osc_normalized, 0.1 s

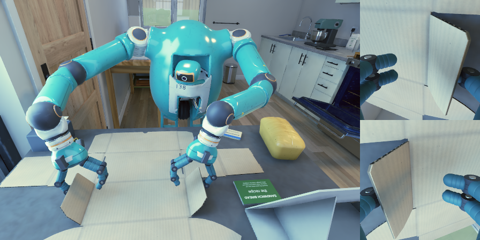R 590 -348 38, 19 33 -93, -7 95 32, 56, tips 0 -37 135, 12 36 135, -12 36 135. L 592 -61 41, 19 -34 -92, 6 94 -34, 56, tips 0 37 134, 12 -36 136, -12 -36 136. Base. Camera 988 -137 498, -86 10 -50, 9 100 4

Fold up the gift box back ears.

[0.000, 0.074, 0.026, 0.000, 0.000, 0.000, 0.12, 0.000, 0.000, 0.000, 0.000, 0.000, 0.000, 0.000, 0.000, 0.000, -0.001, -0.068, 0.027, 0.000, 0.000, 0.000, 0.13, 0.000, 0.000, 0.000, 0.000, 0.000, 0.000, 0.000, 0.000, 0.000, 0.000, 0.000, 0.000]
